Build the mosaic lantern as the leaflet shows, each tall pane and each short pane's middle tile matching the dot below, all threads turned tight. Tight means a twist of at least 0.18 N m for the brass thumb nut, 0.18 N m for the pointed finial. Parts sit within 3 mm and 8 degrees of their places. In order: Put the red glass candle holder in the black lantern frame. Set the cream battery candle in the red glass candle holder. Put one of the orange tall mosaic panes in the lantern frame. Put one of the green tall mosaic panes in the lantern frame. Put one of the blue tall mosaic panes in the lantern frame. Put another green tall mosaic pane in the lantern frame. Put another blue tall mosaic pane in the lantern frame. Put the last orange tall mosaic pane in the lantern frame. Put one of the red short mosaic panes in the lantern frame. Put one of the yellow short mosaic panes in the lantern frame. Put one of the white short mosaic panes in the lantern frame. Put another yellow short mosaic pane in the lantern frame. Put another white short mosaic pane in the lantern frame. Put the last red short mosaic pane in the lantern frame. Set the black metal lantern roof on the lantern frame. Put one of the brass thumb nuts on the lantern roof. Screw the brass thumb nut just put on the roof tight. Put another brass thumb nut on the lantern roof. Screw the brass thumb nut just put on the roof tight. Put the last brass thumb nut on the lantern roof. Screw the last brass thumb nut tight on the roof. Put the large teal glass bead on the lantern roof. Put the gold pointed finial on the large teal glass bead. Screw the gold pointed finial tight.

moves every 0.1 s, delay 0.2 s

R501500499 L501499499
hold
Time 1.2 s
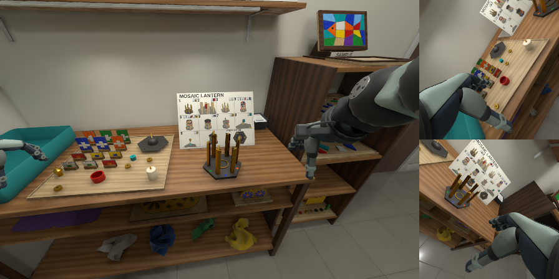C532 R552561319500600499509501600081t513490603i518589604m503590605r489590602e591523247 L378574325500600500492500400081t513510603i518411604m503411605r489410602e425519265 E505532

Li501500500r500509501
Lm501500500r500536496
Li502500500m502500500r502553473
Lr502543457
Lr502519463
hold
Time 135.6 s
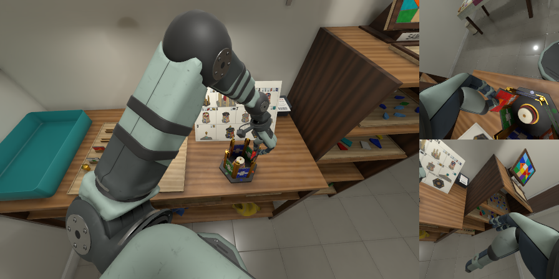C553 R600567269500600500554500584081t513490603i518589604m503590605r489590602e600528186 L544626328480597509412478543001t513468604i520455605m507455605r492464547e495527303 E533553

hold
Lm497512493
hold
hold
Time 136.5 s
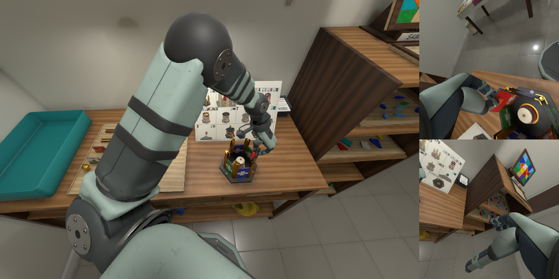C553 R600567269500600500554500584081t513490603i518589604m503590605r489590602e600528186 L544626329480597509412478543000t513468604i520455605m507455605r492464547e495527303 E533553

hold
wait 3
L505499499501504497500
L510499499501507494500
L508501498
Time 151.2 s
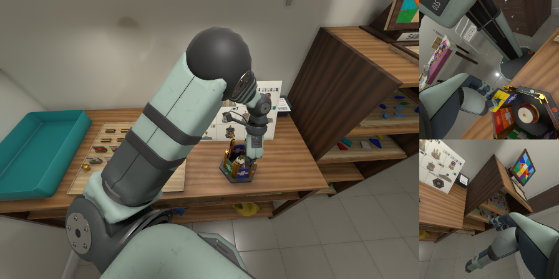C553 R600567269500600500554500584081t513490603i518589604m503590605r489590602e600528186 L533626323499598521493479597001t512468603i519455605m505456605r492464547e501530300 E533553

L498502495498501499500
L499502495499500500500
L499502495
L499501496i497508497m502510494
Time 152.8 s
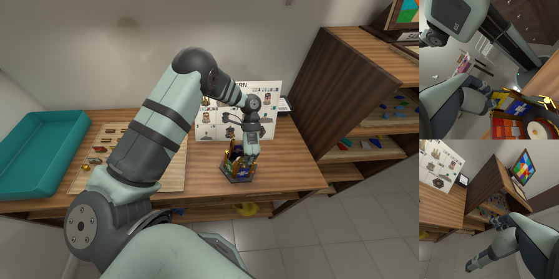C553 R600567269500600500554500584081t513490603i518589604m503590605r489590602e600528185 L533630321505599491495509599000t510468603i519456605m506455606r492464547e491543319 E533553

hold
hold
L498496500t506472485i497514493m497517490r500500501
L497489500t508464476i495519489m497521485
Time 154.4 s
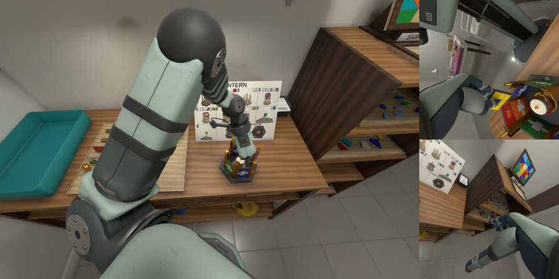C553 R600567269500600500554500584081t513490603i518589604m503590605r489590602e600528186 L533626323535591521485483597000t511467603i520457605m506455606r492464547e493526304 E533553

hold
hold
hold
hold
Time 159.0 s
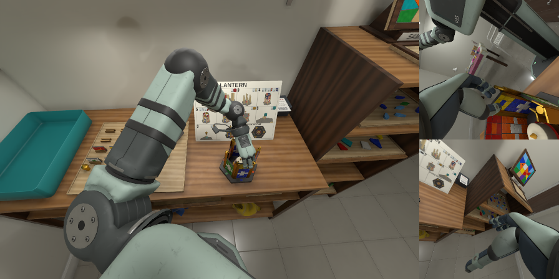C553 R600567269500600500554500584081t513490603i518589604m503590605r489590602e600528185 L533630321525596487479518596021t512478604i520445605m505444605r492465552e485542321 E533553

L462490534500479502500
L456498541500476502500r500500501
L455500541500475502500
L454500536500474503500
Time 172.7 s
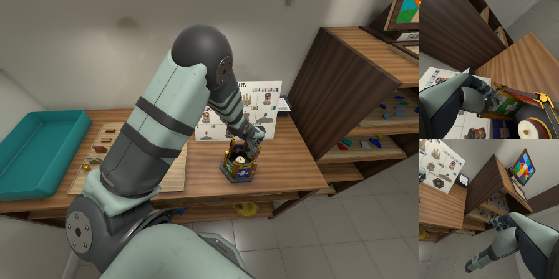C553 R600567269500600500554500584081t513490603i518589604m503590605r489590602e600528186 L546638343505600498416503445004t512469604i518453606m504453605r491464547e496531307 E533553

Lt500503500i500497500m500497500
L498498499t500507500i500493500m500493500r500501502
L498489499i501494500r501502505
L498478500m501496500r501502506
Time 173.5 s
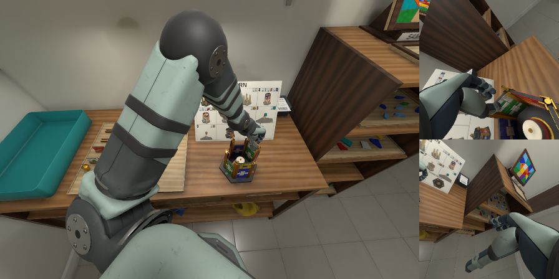C553 R600567269500600500554500584081t513490603i518589604m503590605r489590602e600528186 L544627344505600499417504444018t512476604i519445606m505445605r492467553e490522302 E533553

L445499526500490500500
L443500524500489501500
L442500519499489501500
L441500515500490501500
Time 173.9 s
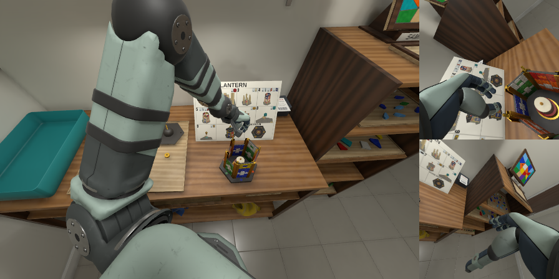C553 R600567269500600500554500584081t513490603i518589604m503590605r489590602e600528186 L524623353505600499425504434019t512476604i520445606m505445605r492466555e477519305 E533553

L441500510500490501500
L441501507500489501500
L441504505500489501500
L441507503500490501500
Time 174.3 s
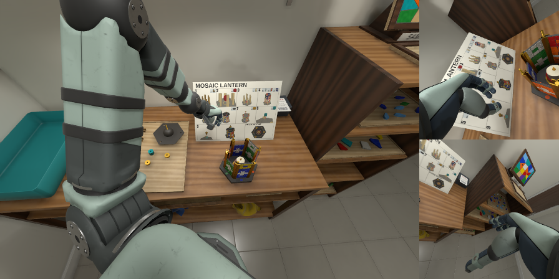C553 R600567269500600500554500584081t513490603i518589604m503590605r489590602e601528186 L498623359504600500437502423019t512476604i520445606m505445605r492466555e462517307 E533553

L447508501500491501500
L451510499500491501500
L455511498500492500500
L455512498500492500500
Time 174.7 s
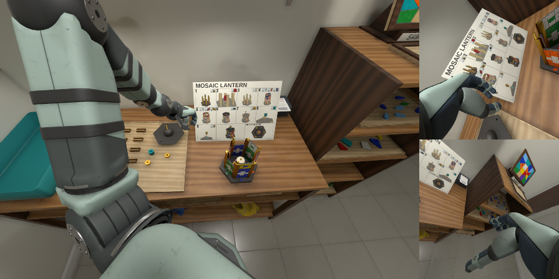C553 R600567269500600500554500584081t513490603i518589604m503590605r489590602e601528186 L474626361503600500449502414019t512476604i520445606m505445605r492466555e449518308 E533553

L455513498500492501500
L455514498500492501500
L454514498500492501500e489512509
L455514498500492501500e491513510
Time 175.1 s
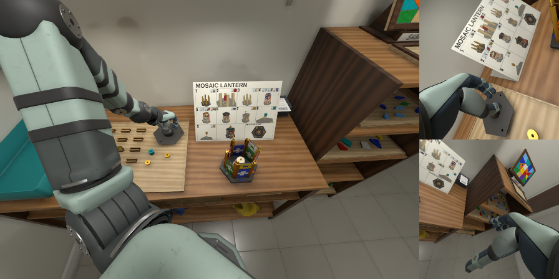C553 R600567269500600500554500584081t513490603i518589604m503590605r489590602e601528186 L453632360503600501460502408019t512476604i520445606m505445605r492466555e437523310 E533553

L455514498500492501500e483514506
L455514497500492500500
L454514497500492500500e483517506
L454513498500491501500e489518509
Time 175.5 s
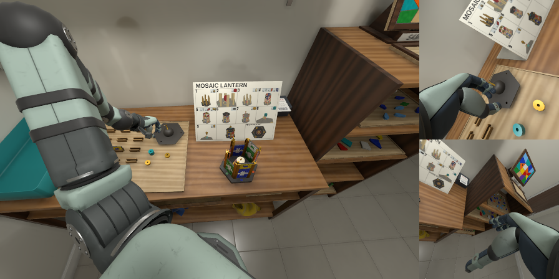C553 R600567269500600500554500584081t513490603i518589604m503590605r489590602e601528186 L433638360502600501472501404019t512476604i520445606m505445605r492466555e430529312 E533553

L455513498500491501500e485518506
L455514497500492501500
L455514497500492500500
L455513497500492500500
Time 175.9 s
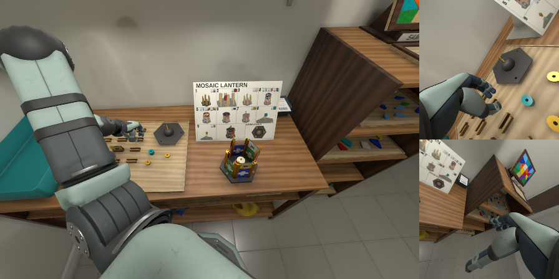C553 R600567269500600500554500584081t513490603i518589604m503590605r489590602e601528186 L413645359501600500485501401019t512476604i520445606m505445605r492466555e423537315 E533553

L455513498500492501500
L457514498500492501500
L465515497500493501500
L475516498500495501500
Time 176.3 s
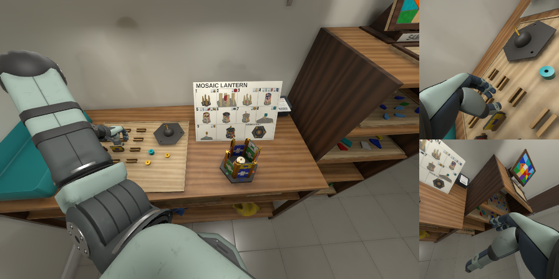C553 R600567269500600500554500584081t513490603i518589604m503590605r489590602e601528186 L393651358501600500497500400019t512476604i520445606m505445605r492466555e414546314 E533553

L486517498
L496515499
L500508499
L501502499
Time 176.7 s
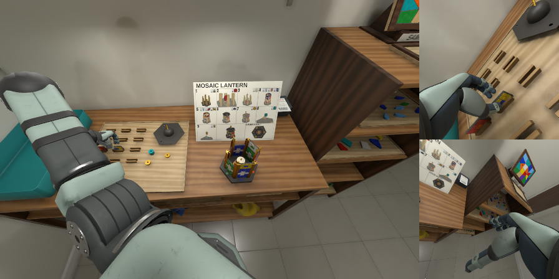C553 R600567269500600500554500584081t513490603i518589604m503590605r489590602e601528186 L383659358500600500503500400019t512476604i520445606m505445605r492466555e409554313 E533553

hold
hold
hold
hold
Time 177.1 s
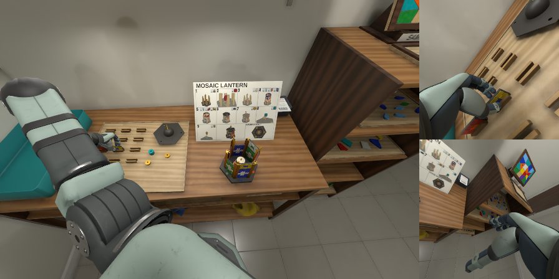C553 R600567269500600500554500584081t513490603i518589604m503590605r489590602e601528186 L383661358500600500503500400019t512476604i520445606m505445605r492466555e408555313 E533553

hold
L501498498
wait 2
L501499499
hold
Lt500499500i500503500m500502500
L500502499t500495500i500506500m500505500
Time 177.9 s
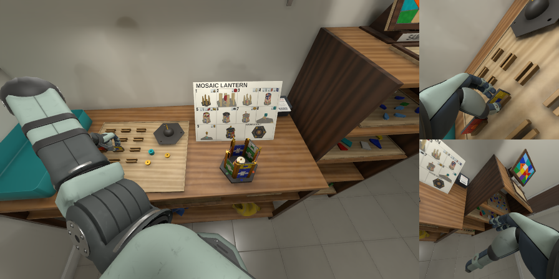C553 R600567269500600500554500584081t513490603i518589604m503590605r489590602e601528186 L384660358500600500503500400019t512476604i520445606m505445605r492466555e409554313 E533553

L499504499501499500500i500506500m500505500
L499502499t500496500i500506500m500505500
Lt500496500i500506500m500505500
Lt500496500i500507500m500505500
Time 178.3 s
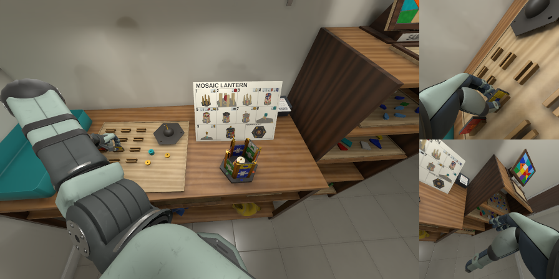C553 R600567269500600500554500584081t513490603i518589604m503590605r489590602e601528186 L384662358500600501504501400008t512472604i520451606m505451605r492466555e408556313 E533553

Lt500496500i500506499m500505500
Lt500497499i499504498m500502499
Lt501488496i498507497m499505497r500500498
Lt502481492i497510496m499508495
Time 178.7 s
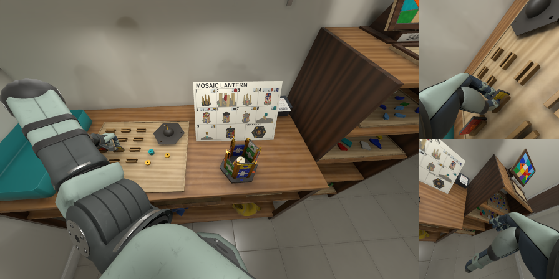C553 R600567269500600500554500584081t513490603i518589604m503590605r489590602e601528186 L384662358500600501504501400003t512470605i521455606m506454606r492466555e408556313 E533553

Lt503479491i497511495m499509495r500500497
Li496513495m499510495
L501497499r500500498
L502489499r500500498
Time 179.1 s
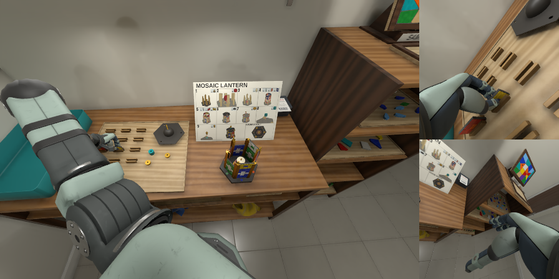C553 R600567269500600500554500584081t513490603i518589604m503590605r489590602e601528186 L384662358500600501504501400001t513468604i520455606m505455605r492466552e408556313 E533553

L507479498r500500498
L525476497499500500500
L543476496498500500500r500500498e525467504
L553476495497500500500e530464502
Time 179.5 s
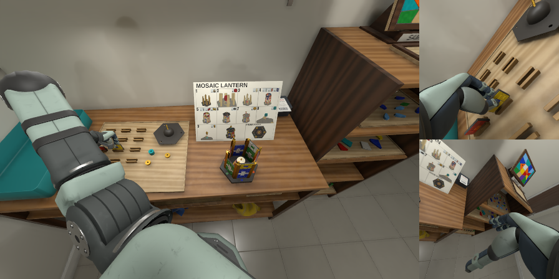C553 R600567269500600500554500584081t513490603i518589604m503590605r489590602e602528186 L389655358500600500504500400001t512468604i519455606m504455605r492466550e413548314 E533553

L556476495497500500500
L556476495497499500500t503480491r500499499
L557475495
L557475495498500499500
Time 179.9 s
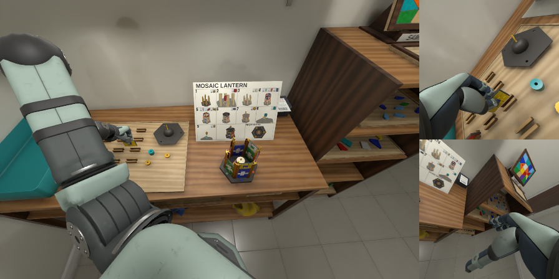C553 R600567269500600500554500584081t513490603i518589604m503590605r489590602e601528186 L413645356500600496505496400001t512468604i519455606m504455605r492466548e428533315 E533553

L557476495497500499500
L557476495497499500500r500499499
L557476495497499500500
L556476496
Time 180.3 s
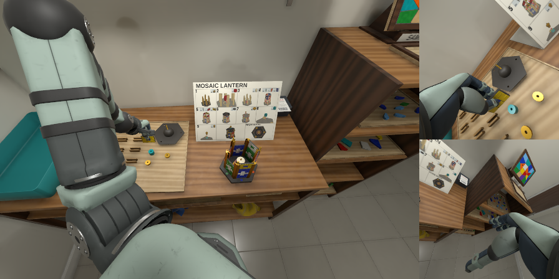C553 R600567269500600500554500584081t513490603i518589604m503590605r489590602e601528186 L439634354500600493505493400000t512468604i519455606m504455605r492465548e450520311 E533553

L556476496498500500500
L557478495497500499500
L558481495497499499500
L559485496497499499500t502481492i498513494
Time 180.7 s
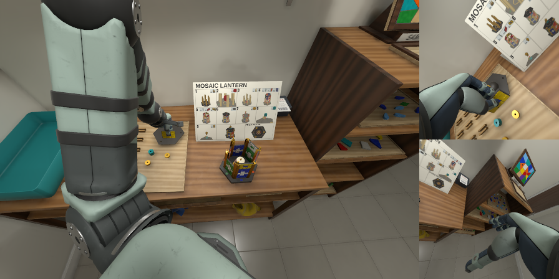C553 R600567269500600500554500584081t513490603i518589604m503590605r489590602e601528186 L464624352501599489506489401000t512468604i519455606m504455605r492464547e473513300 E533553

L560489496
L559494496498500500500
L561498496497500500500e515505492
L560499496497499499500e502503503
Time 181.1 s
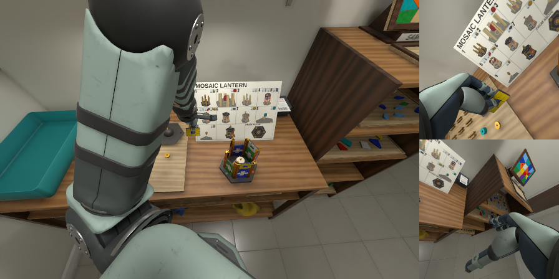C553 R600567269500600500554500584081t513490603i518589604m503590605r489590602e600528186 L491620351501599485506485401000t511468604i519455606m504455605r492464547e490514288 E533553

L560498496498499498500e504506507
L559499496498500499500e509510510
L557500495497500500500e513514512
L547504496e514515513
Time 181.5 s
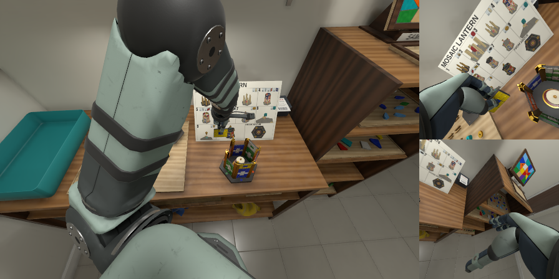C553 R600567269500600500554500584081t513490603i518589604m503590605r489590602e600528186 L518620349501598481507481402000t511468604i519455606m504455605r492464547e492516290 E533553

L533509497499500499500
L515514499
L503516500
L498510500
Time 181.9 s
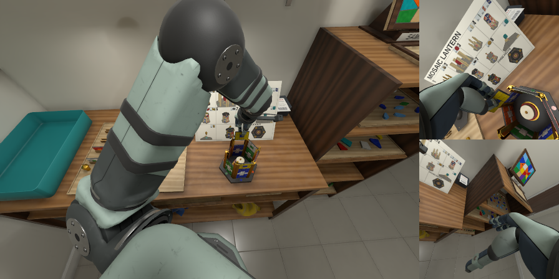C553 R600567269500600500554500584081t513490603i518589604m503590605r489590602e600528186 L533624347502598478507478403000t511468604i519455606m504455605r492464547e497523294 E533553

hold
L498500499
hold
hold
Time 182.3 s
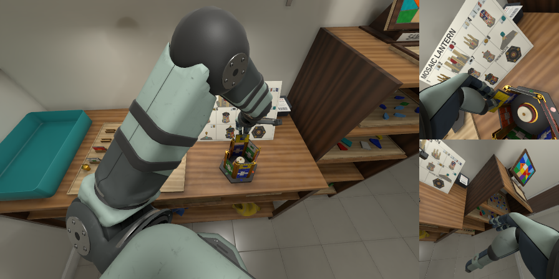C553 R600567269500600500554500584081t513490603i518589604m503590605r489590602e600528186 L534627347502598478507478403000t511468604i519455606m504455605r492464547e499524295 E533553

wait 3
L498499500
L497500500
hold
hold
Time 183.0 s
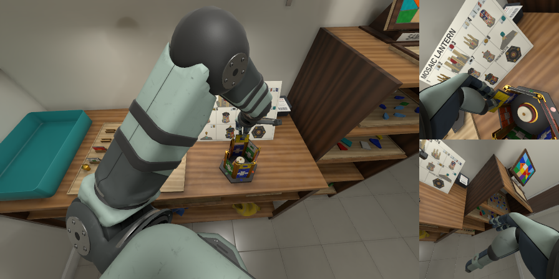C553 R600567269500600500554500584081t513490603i518589604m503590605r489590602e600528186 L533627348502598478507478403000t511468604i519455606m504455605r492464547e499524295 E533553

L499499500
Lt501481492
hold
hold
hold
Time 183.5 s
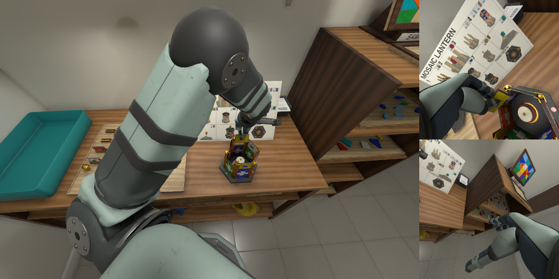C553 R600567269500600500554500584081t513490603i518589604m503590605r489590602e600528186 L533627348502598478507478403000t511468604i519455606m504455605r492464547e499524296 E533553

hold
L498501505501498500500
L498503510501497500500
L498503509
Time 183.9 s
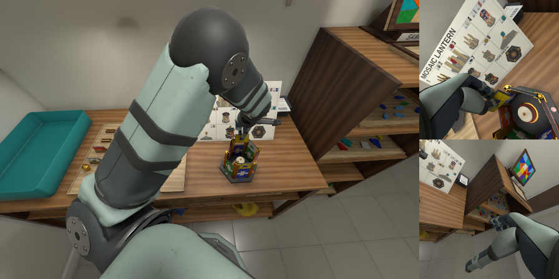C553 R600567269500600500554500584081t513490603i518589604m503590605r489590602e600528186 L533627349502598479508479403000t510468604i519456606m504455605r492464547e499524296 E533553

L498502506501500499500
L498502504
L498502503
L499501503
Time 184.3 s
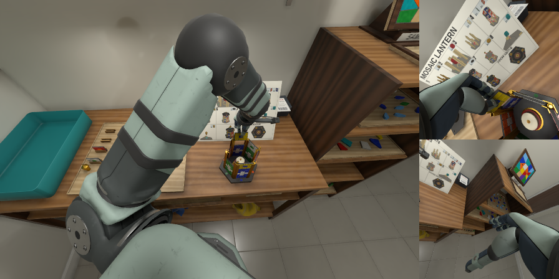C553 R600567269500600500554500584081t513490603i518589604m503590605r489590602e600528186 L533628352503598480509480402000t510468604i519456606m504455605r492464547e499526298 E533553

L499501503
L499501499504499500500
L498501496508500501500e506501494
L499502494511501501500e506502495
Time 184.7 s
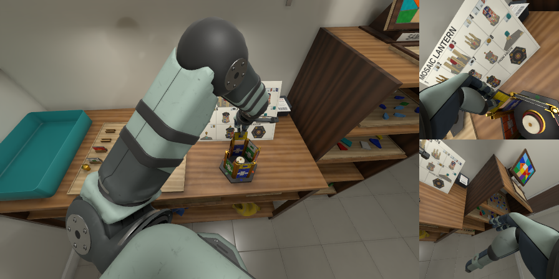C553 R600567269500600500554500584081t513490603i518589604m503590605r489590602e600528185 L533629353503598482510482402000t511468604i519456606m504455605r492464547e500527298 E533553

L499502494513500501500e507504495
L499503494513500501500e508506496
L499504495511500500500e508507498
L499503497506500500500t503481492m501511494e506505500
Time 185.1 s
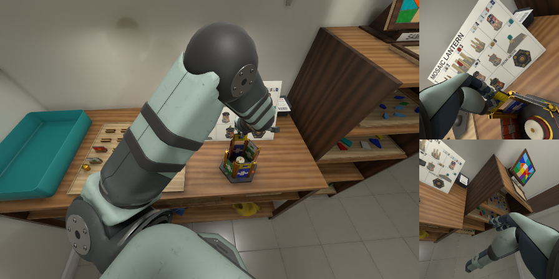C553 R600567269500600500554500584081t513490603i518589604m503590605r489590602e600528186 L533630351501600500510500400000t510468604i519456606m504455605r492464547e503528296 E533553

hold
hold
hold
hold
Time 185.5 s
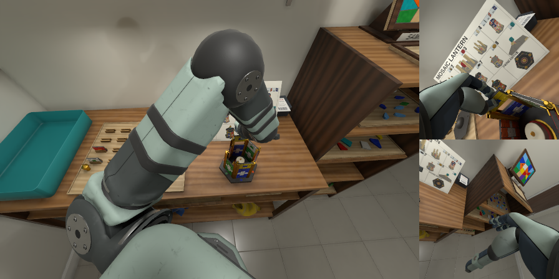C553 R600567269500600500554500584081t513490603i518589604m503590605r489590602e600528186 L533631350501600506510505401000t511468604i519456606m508455605r492464547e504529295 E533553

L499508499e501508509
L499517499e501514516
L498516500500500500500i498511495e501514515
L498511500e501510511
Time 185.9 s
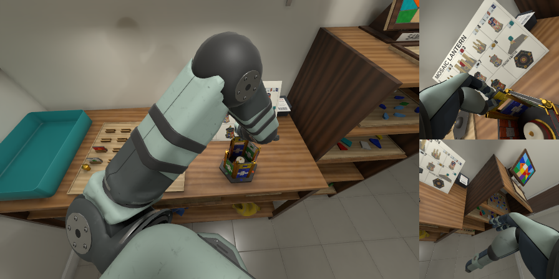C553 R600567269500600500554500584081t513490603i518589604m503590605r489590602e600528186 L533635350501600506510506401000t511468604i519456606m508455605r492464547e504532299 E533553

L499505499e501506506
hold
hold
hold
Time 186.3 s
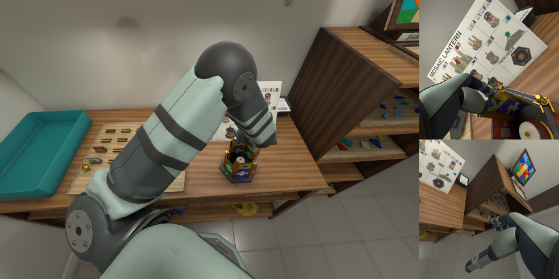C553 R600567269500600500554500584081t513490603i518589604m503590605r489590602e600528186 L533638350501600506510506401000t511468604i518456606m508455605r492464547e504534301 E533553

L498500500t502485495i499509497m497509495
Lt501495499i500503499m499503499e497503506
Lt500501500i500499500m501500500
Lm501499500
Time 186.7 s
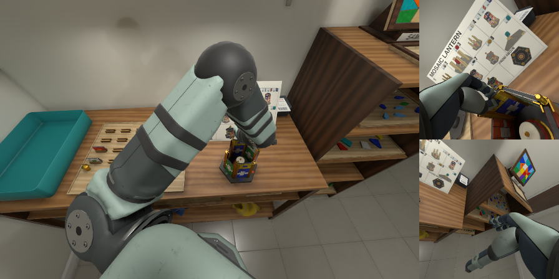C553 R600567269500600500554500584081t513490603i518589604m503590605r489590602e600528186 L533638350501600506510506401001t511469604i519455606m507455605r492464547e504534302 E533553

Li499499500
Lt500500499i499499500m500499500
Lt500502500i500497500m500497500
L499499500t500507500i500492500m500492500r500501502
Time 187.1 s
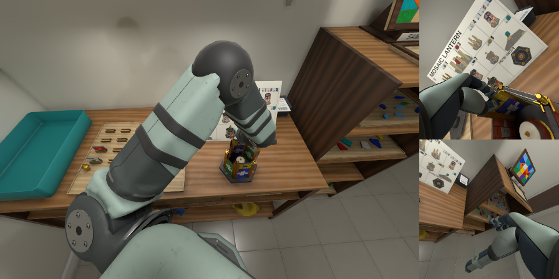C553 R600567269500600500554500584081t513490603i518589604m503590605r489590602e600528186 L533638350501600506510506401005t512471604i518454606m508453606r492464547e503535303 E533553

L499490500t501508500i501491499m500492499r500501504e494496502
L497478500t501504500i501494500m499494500r500501504e488487500
L491467501i501497500m499498500r500501505e481478496
L482462504t500499500i501499500r500501504e476473493
